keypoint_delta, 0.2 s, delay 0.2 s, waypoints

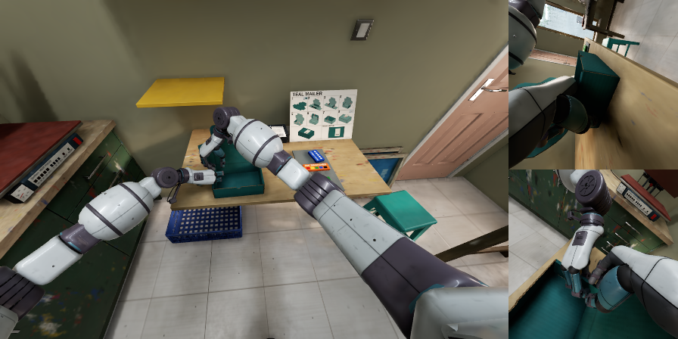R -179 584 573, 17 99 4, -97 17 -15, 24, tips 21 36 153, 30 80 155, 6 80 154. L -211 657 561, 8 72 69, -99 12 -1, 3, tips 21 -59 151, 30 -82 153, 5 -82 154. Base. Head -4 47. Camera 1490, 0 73 68, 100 0 0

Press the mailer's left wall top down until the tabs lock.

R502508503505499500497501495t500500500i500500500m500500501 L502506500500499500491500500t503475487i500515495m501513495 B500500500
